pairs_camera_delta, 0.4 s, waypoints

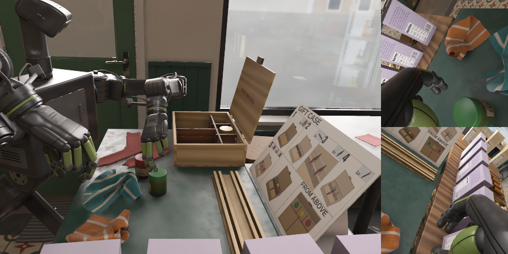R -225 87 542, -4 92 39, 100 5 -3, 28, tips 15 25 124, 24 69 125, 6 69 125, -10 40 66, -22 39 59. L -101 100 868, 22 92 32, 23 -37 90, 77, tips 16 -1 124, 23 -93 126, 6 -93 126, -10 -40 66, -21 -39 59. Base. Camera 1347, 4 -92 -38

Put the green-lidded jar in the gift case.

R: position x=+0 y=+0 z=+0 grip=-1 thumb thumb_x=+0 thumb_y=+0 thumb_z=+0 index index_x=+0 index_y=+0 index_z=+0 middle middle_x=+0 middle_y=+0 middle_z=+0 ring ring_x=+0 ring_y=+0 ring_z=+0 little little_x=+0 little_y=+0 little_z=-1 | L: position x=-2 y=+39 z=+16 rotation rx=+0.0 ry=+0.1 rz=+0.1 grip=-12 thumb thumb_x=+0 thumb_y=-6 thumb_z=+0 index index_x=+0 index_y=+3 index_z=+0 middle middle_x=+0 middle_y=+4 middle_z=-1 ring ring_x=+0 ring_y=-1 ring_z=+0 little little_x=+0 little_y=-1 little_z=+0 | base forward=+0 left=+0 turn_left=+0.0
